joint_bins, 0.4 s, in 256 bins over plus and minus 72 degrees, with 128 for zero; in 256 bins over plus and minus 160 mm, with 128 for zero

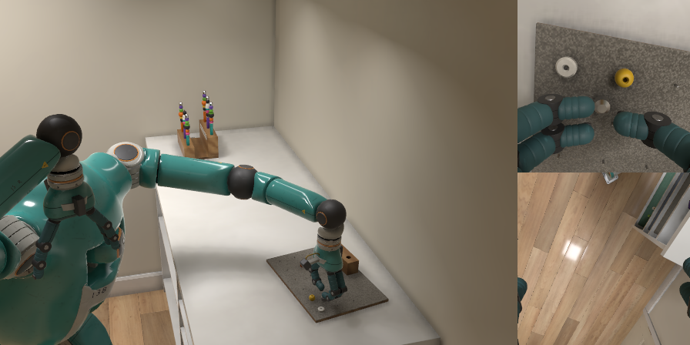R joints 170 100 -90 121 140 -116 4, 278 -284 1166, -1 0 -100, 47 88 0, 126, tips 0 -75 146, 12 74 147, -12 74 147. L joints 99 41 -56 54 -104 96 171, 657 188 830, -2 0 -100, -75 66 1, 14, tips 0 16 129, 12 -15 131, -12 -15 130. Torso joints 391. Base. Camera 874 -1064 1772, -27 86 -43, 95 30 0

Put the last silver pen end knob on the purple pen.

128 128 128 128 128 128 128 255 128 128 128 128 128 128 128 128 128 125 127 127 128 127 125 128 27 128 128 128 128 128 128 128 128 128 128 128 128 128
